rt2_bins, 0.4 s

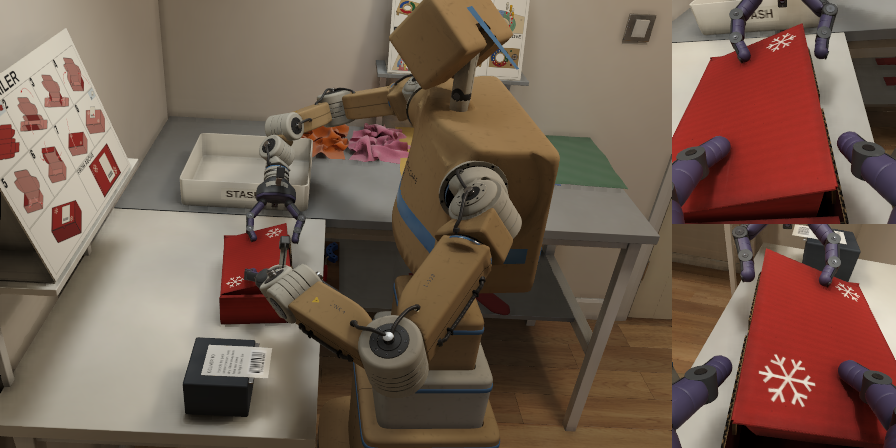R 381 -56 896, -1 89 -46, 100 5 8, 76, tips 0 -46 146, 0 47 148. L 375 86 897, 9 -88 -46, -100 -6 -7, 77, tips 0 47 146, 0 -47 148. Base. Camera 352 1181 1680, -7 -85 -52, -100 5 6

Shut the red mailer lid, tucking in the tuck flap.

0 128 128 128 128 128 128 112 128 128 128 128 126 127 128 128 128 128 128 128 105 128 128 128 128 130 127 128 128 128
